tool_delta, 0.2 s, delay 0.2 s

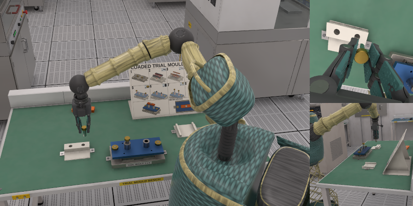R -303 987 1249, 0 100 -1, 99 0 14, 23. Base. Camera 1122, 2 56 83, 100 -3 0

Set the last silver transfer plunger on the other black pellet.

R479577453500500516477 B500500500
